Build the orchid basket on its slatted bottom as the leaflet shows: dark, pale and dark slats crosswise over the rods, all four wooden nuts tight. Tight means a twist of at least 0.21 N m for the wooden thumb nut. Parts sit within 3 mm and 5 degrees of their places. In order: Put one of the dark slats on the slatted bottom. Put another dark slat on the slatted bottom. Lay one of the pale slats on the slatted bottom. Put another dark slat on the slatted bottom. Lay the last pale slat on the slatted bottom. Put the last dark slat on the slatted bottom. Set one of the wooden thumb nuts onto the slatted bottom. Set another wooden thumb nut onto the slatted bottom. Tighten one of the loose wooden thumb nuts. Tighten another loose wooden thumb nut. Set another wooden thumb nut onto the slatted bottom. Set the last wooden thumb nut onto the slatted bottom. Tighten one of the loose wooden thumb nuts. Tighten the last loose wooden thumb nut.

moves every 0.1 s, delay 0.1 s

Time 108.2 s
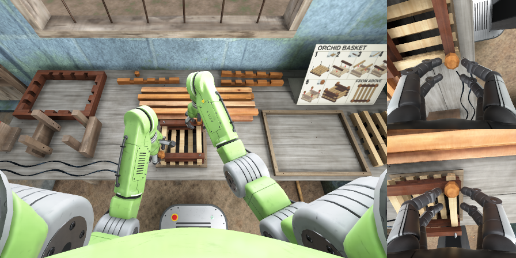C562 R504675351500600500600500495035t518475647i518526646m482525647r482475647e534623280 L461675317500600500477500403034t518524647i518474646m482475646r482525647e448636244 E500562

R499499499500504500500t500506500i500490500m500494500r500506500 L500500500500504500500t500497499i500503499m500503499r500497499
R500500499500504500500t500500499i500501500m500495500r500505500 L500500500500503500500t500490495i500513495m500512495r500488495
R500500500500503500500t501512495i500484494m500488495r500513495 L500500500500503500500t500480490i500527487m500523488r500476487
R500500500500503500500t501521491i500472487m500476488r500524488 L500499500500504500500t500474487i500535481m500530483r500470482
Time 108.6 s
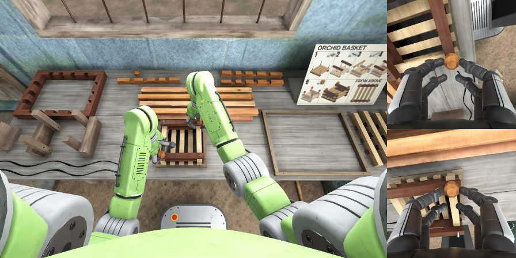C562 R504675351500600500599500490027t518479647i518522647m482516647r482484647e533623281 L461676317500600500472500404025t518520646i518479646m482487644r482513644e448636244 E500562

R499499499500505500500t500526488i500466483m500472484r500528484 L501499500500505500500m500520489r500480489
R498499500501515500500m500481489r500519489 L502499501500515500500t500473488i500537481m500520490r500480490
R497499501501527500500t500524489i500467484m500483490r500517490 L503499503500527500500
R495499502500540500500t500523490i500468485m500483491 L505499504500540500500m500520489r500480489
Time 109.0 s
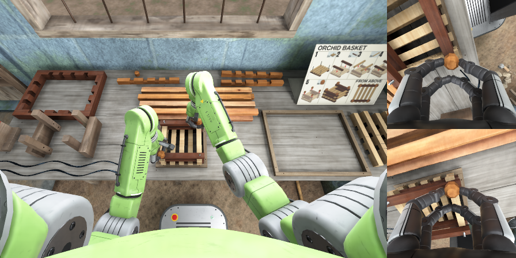C562 R503676351500600500596500473023t518482646i518521647m482505642r482495642e533623281 L461676318500600500456500410023t518519646i518480645m482494641r482505641e449635245 E500562

R494500503500550501500r500517491 L506500505500550500500
R495500504500554500500 L508500504500554500500
R496500505500555500500 L509500502501555500500
R497501506500555500500t501522490i500469485m500484491r500516491 L509501501500555499500
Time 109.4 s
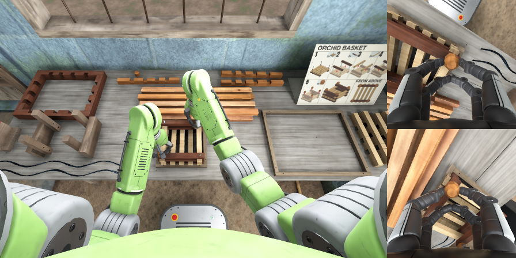C562 R501676353500600500552500414023t518482647i518521647m482505642r482495642e532625283 L464676320500600500406499465023t518519646i518480646m482494641r482505641e449633247 E500562

R499501506500556500500 L509501499500555500500
R501501506500555500500 L509501497500555500500
R502501506500555500500 L509501495500555499500
R504501505500556501500 L508501493500555499500
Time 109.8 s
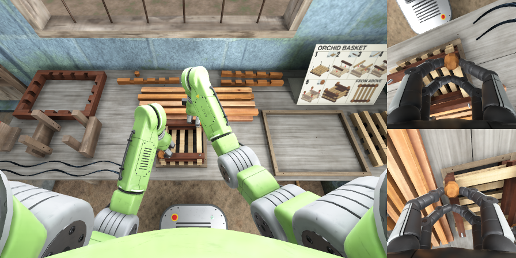C562 R501676357500600500471500404023t519481647i518521646m482505642r482495642e530626287 L467676320500600500411500546023t518519646i518480646m482494641r482505641e449630247 E500562

R505500504500555501500 L507501492500555500500
R506501502500550500500t500524489i500468485m500483490r500517490 L505501492500551500500e498491493
R506501501500546500500 L504501492500546499500e498491493
R506501500500544500500 L502501491500543499500e498493493
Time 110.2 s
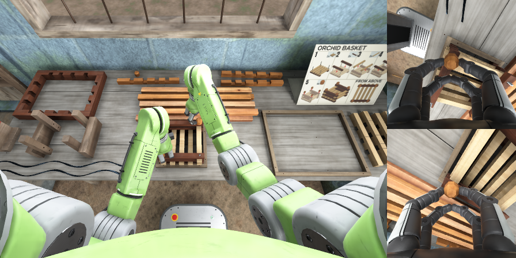C562 R503676360500600500412501453023t519481647i518520646m482505642r482495642e531627289 L469676317499600500471500596023t518519646i518480646m482494641r482505641e448627244 E500562

R505501499500542501500 L501501491500541499500e498493493
R505501498500542501500 L500501492500541500500
R505501497500542501500 L499501492500541500500
R505501496499542500500 L498501493500541500500
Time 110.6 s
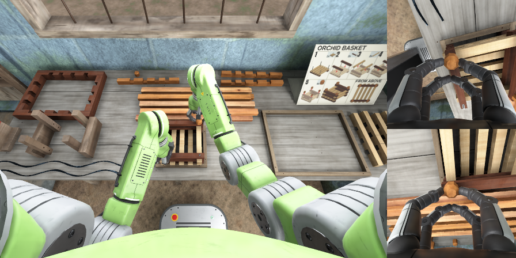C562 R506676360500600501401500515023t518481647i518520646m482505642r482495642e531628289 L469676314500600500534500594023t519519646i518480646m482494641r482505641e447623241 E500562

R505501495499542500500 L497501493500542500500
R504501494500542500500 L496501494499542500500e499497495
R504501493500541501500e501504497 L495501494499541500500e499499496
R503501493500541501500e503503494 L494501495500541500500e500502496
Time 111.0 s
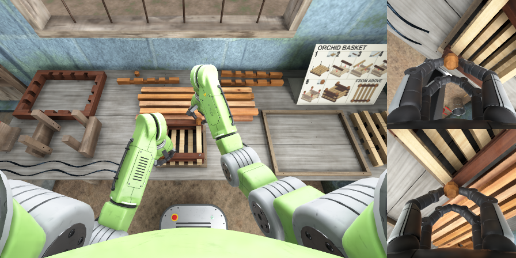C562 R508676359500600500429500571023t518481647i518520646m482505642r482495642e533629288 L468675312500600500583500556023t519518646i518479646m482494641r482505641e446620239 E500562

R502501493500539500500e502504494 L494502496500539500500e500502496
R501501495500525500500e501504496 L496501497499524500500
Re500501498 L498501498499509500500
hold
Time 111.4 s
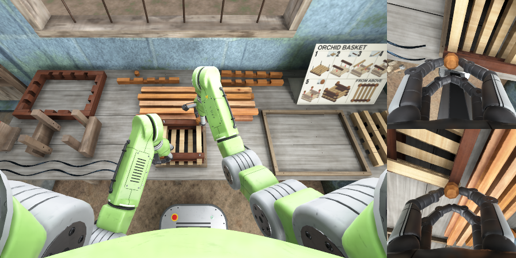C562 R509676357500600500467500594023t518481647i518520646m482505642r482495642e534631286 L466675312500600500599500516023t519518646i518479646m482494641r482505641e446620237 E500562

Li501538480
L500501498500502500500
L498501498500513500500e500504500
L496501498499523500500i501538480
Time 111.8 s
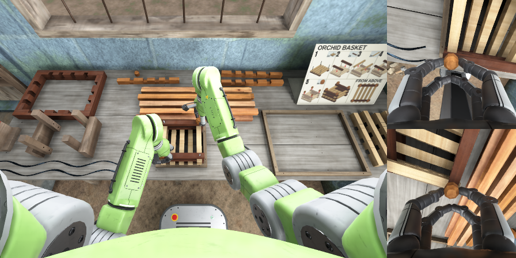C562 R509675357500600500467500594023t518481647i518520646m482505642r482495642e534631286 L466675312500600501600500506023t519518646i518480646m482494641r482505641e446621237 E500562

L497501498499518500500i501538480
Li502538480
Li502538480
Li502538480
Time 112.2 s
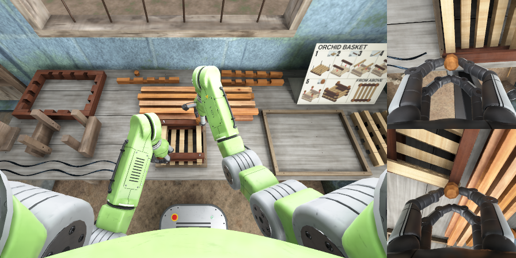C562 R509675357500600500467500594023t518481647i518520646m482505642r482495642e534631286 L465675312500600500600500491023t520518646i518480646m482494641r482505641e446620237 E500562

Rt501519493i500475490m500486493r500514493 Lt499480491i502530486m500516491r500485491
R500500499t500507498i500491498m500495498r500505498 Lt500493498i501511497m500506498r500494498
R500499499t500499500i500501500m500501500r500499500 L500500497t500501500i500500501m500499500r500501500
R500499499t500499500i500501500m500501500r500499500 Lt500501500i500499500m500499500
R500499499t500499500i500501500m500501500r500499500 L500499498t499501500i500499500m500499500r500501500
R500498499t500498500i500502500m500502500r500498500 Lt500502500i500498500m500498500r500502500
R501496499t500495500i500505500m500508501r500492501 L500496499t499505499i500495499m500492501r500508501
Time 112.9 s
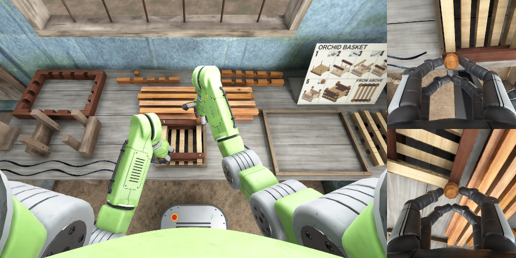C562 R509675357500600500467500594028t517478647i518522647m482507643r482493643e534630286 L465675311500600500600500491028t520521647i518477647m482492642r482507642e446620237 E500562

R504487499500498500500t501489499i500511500m500518503r500481503 L500488499t499511499i500490499m500482503r500518503
R510479500500493500500t501492499i500508500m500519503r500481503 L500479499t499508500i500492500m500482504r500519504
R528480502500480500500t501497499i500504500m500514502r500486502 L500476499i500496501m500486503r500515503
R547485504500468500500m500508501r500492501 L501479499e501497504
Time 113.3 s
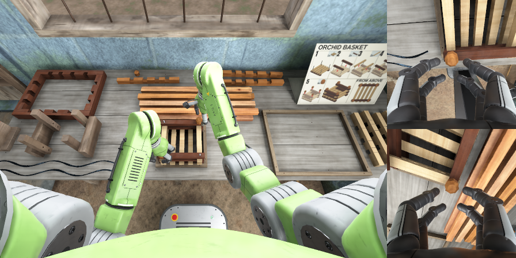C562 R511670357500600500462500593046t518469647i518531647m482522645r482477645e534629287 L465670311500600500600500491045t519530646i518469646m482477645r482522645e447618237 E500562

R557489505500462500500e520494501 L501487499i500501500m500496501r500504501
R558491506500460499500
R555495506500461499500
R548497505500466499500m500501500 Lm500499500r500501500
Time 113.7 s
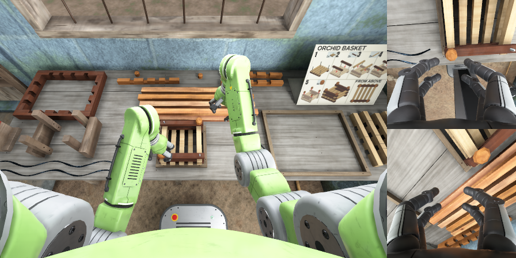C562 R533666360499600500420499560046t519469646i518531647m482530646r482470646e543627287 L465665311500600500600500491046t519531646i518469647m482470647r482530646e446618238 E500562

R531506503500477499500
R514512501500489499500
R505509500
hold
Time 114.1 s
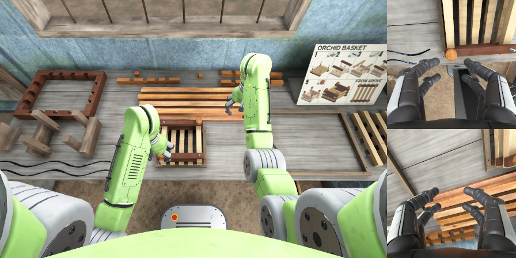C562 R548668361499600500404500528046t519469646i518531647m482530646r482470646e548626287 L465665311500600500600500491046t519531646i518469647m482469647r482531646e446618238 E500562

hold
hold
B500499503
B501498510
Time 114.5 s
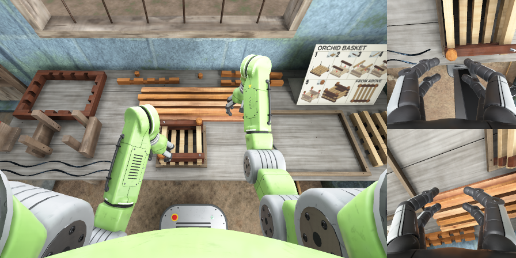C562 R548668362500600500404500528046t519469646i518531647m482531646r482470646e548627287 L465665311500600500600500491046t519531646i518469647m482469647r482531646e447618238 E500562

B503496522
B505494533
B507491544
B508490553
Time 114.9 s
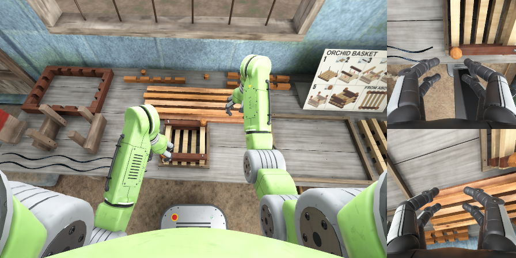C562 R548668362500600500404500528046t519469646i518531647m482531646r482470646e548627288 L465665311500600500600500491046t519531646i518469647m482469647r482531646e447618238 E500562

B509488561
B510487567
B511486573
B512486575
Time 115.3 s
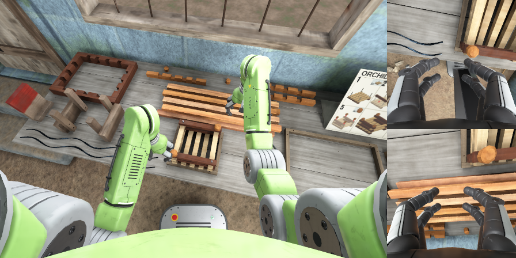C562 R548669362500600500404500528046t519469646i518531647m482531646r482470646e548627287 L465665311500600500600500491046t519531646i518469647m482469647r482531646e446618238 E500562

B512486577
B512486577
B511486574
B511487570
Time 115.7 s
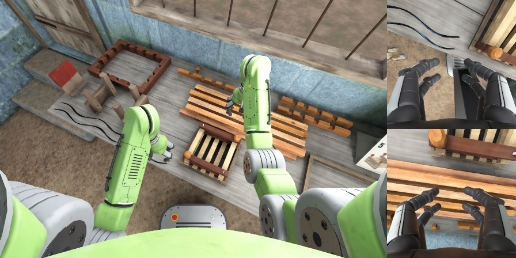C562 R548669362500600500404500528046t519469646i518531647m482531646r482470646e548627287 L465665311500600500600500491046t519531646i518469647m482469647r482531646e446618238 E500562

B510488565
B509489558
B507491549
B506493540
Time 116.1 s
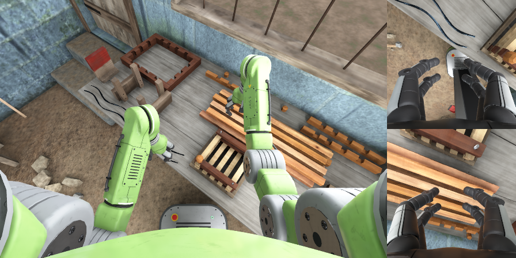C562 R548669361500600500404500528046t519469646i518531647m482531646r482470646e548627287 L465665311500600500600500491046t519531646i518469647m482469647r482531646e446618238 E500562

B504495529
B502496518
hold
R500499498
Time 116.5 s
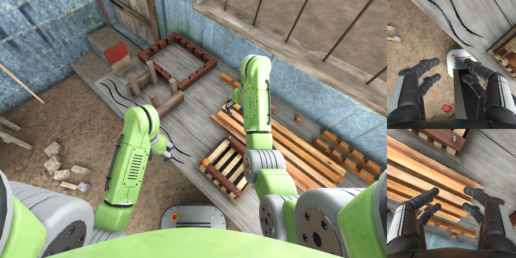C562 R548669361500600500404500528046t519469646i518531647m482531646r482470646e548627287 L465665311500600500600500491046t519531646i518469647m482469647r482531646e446618237 E500562

hold
hold
L500500500
hold
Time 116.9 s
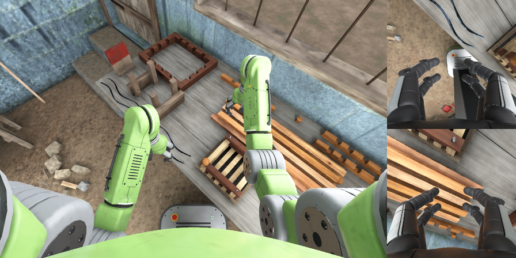C562 R548668362500600500404500528046t519469646i518531647m482531646r482470646e548627287 L465665311500600500600500491046t519531646i518469647m482469647r482531646e446618238 E500562

hold
hold
R514502500501503499500t500496500i500504500m500504500r500495500
R530505503502506498500t500491500i500509500m500509500r500490500
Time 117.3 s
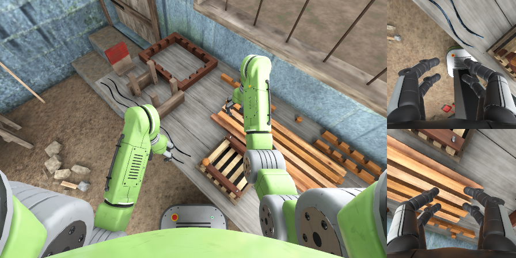C562 R548669361500600500404500528046t519469646i518531647m482531646r482470646e548627287 L465665311500600500600500491046t519531646i518469647m482469647r482531646e446618238 E500562

R544507505504508497500
R554509506505510495500
R559511506505511495500r500498500
R560510507506511495500
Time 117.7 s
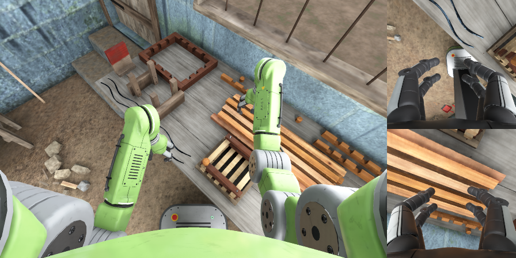C562 R566672364505600504408503539063t519461646i518539647m482539646r482461646e553628287 L465665311500600500600500491046t519531646i518469647m482469647r482531646e447618238 E500562

R560510506506511495500
R559510506506511495500
R559510507507511495500
R559510507507511496500
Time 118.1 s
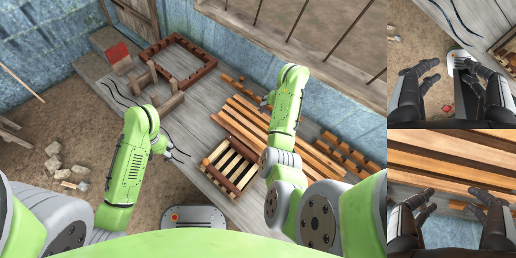C562 R593677367512599510416505554064t519460646i518540647m482539646r482460646e561629288 L465665311500600500600500491046t519531646i518469647m482469647r482531646e446618238 E500562

R559510506508510496500
R558510506508510496500
R556509506507510496500
R551507506507509496500
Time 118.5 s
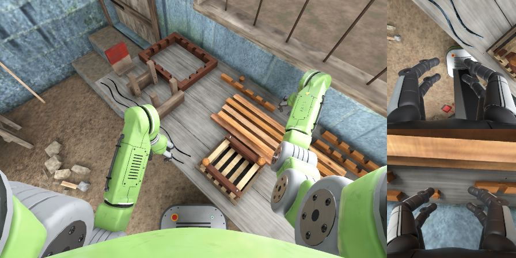C562 R619682370519597517426503567064t519460646i518540647m482539646r482460646e571626291 L465665311500600500600500491046t519531646i518469647m482469647r482531646e446618238 E500562

R538506504506507497500
R525503502504505498500
R512500501
hold
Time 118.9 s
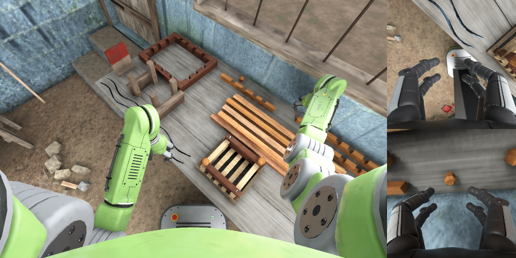C562 R637685373525594522434500575064t519460646i518540647m482539646r482460646e578622294 L465665311500600500600500491046t519531646i518469647m482469647r482531646e446618238 E500562

R499499499501500499500
hold
hold
hold
